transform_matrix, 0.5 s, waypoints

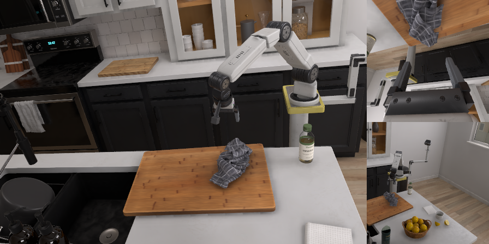R 468 -336 232, -31 5 -95, -14 -99 0, 68. Camera 1486 -233 819, -84 -23 -49, -17 97 -16
matrix: 0.941 -0.144 -0.307 0.468 -0.136 -0.990 0.047 -0.336 -0.311 -0.003 -0.950 0.232; gripper: 0.068

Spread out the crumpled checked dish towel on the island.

matrix: 0.960 -0.192 -0.204 0.470 -0.188 -0.981 0.039 -0.342 -0.208 0.000 -0.978 0.209; gripper: 0.052
